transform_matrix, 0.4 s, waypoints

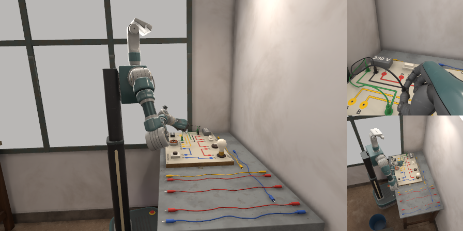R 361 29 919, 33 52 -79, 93 -31 19, 2, tips 18 34 107, 18 56 109, 6 45 62, -10 42 56, -22 42 51. Base. Camera -75 -1246 1323, 27 94 -22, 96 -28 -2
matrix: 0.144 0.933 0.331 0.361 0.800 -0.307 0.516 0.029 0.583 0.190 -0.790 0.919; gripper: 0.002; thumb: 0.018 0.034 0.107; index: 0.018 0.056 0.109; middle: 0.006 0.045 0.062; ring: -0.010 0.042 0.056; little: -0.022 0.042 0.051
base: 0.000 0.000 0.000

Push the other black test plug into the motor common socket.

matrix: 0.226 0.916 0.332 0.359 0.558 -0.401 0.726 0.035 0.798 0.021 -0.602 0.884; gripper: 0.000; thumb: 0.020 0.056 0.093; index: 0.023 0.036 0.094; middle: 0.006 0.045 0.063
